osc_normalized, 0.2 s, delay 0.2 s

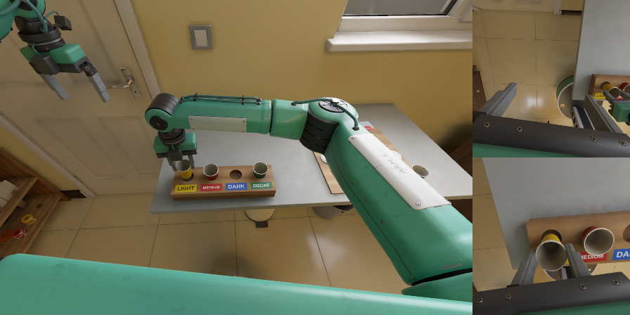R 484 214 107, 0 0 -100, 23 -97 0, 47. L 544 465 310, 0 0 -100, 0 -100 0, 110. Base. Camera 133 10 581, 65 6 -76, 9 -100 0

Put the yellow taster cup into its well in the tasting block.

[0.008, -0.005, -0.066, 0.000, 0.000, 0.000, 0.17, 0.000, 0.000, 0.000, 0.000, 0.000, 0.000, -1.00, 0.000, 0.000, 0.000]
